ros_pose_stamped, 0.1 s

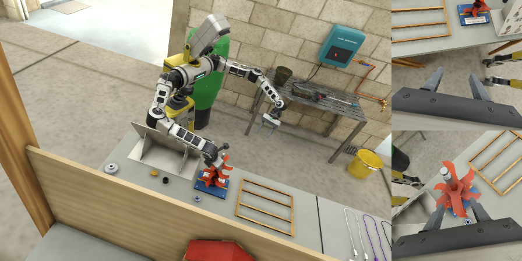R 512 -305 226, 6 50 -87, 99 -12 0, 60. L 576 145 219, -1 -50 -87, -100 1 0, 60. Base. Camera 812 -1104 1169, -37 65 -66, 76 62 18
right_pose: {position: {x: 0.5125, y: -0.3047, z: 0.2264}, orientation: {x: -0.722, y: -0.642, z: -0.193, w: 0.172}}
right_gripper: {position: 0.0602}
left_pose: {position: {x: 0.5758, y: 0.1449, z: 0.2190}, orientation: {x: 0.680, y: -0.686, z: 0.182, w: 0.185}}
left_gripper: {position: 0.0604}
base: {forward: 0.0000, left: 0.0000, turn_left: 0.000}

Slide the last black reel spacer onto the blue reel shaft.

right_pose: {position: {x: 0.5066, y: -0.3313, z: 0.2314}, orientation: {x: -0.722, y: -0.641, z: -0.195, w: 0.173}}
left_pose: {position: {x: 0.5758, y: 0.1449, z: 0.2190}, orientation: {x: 0.680, y: -0.686, z: 0.182, w: 0.184}}
base: {forward: -0.0001, left: 0.0000, turn_left: 0.000}
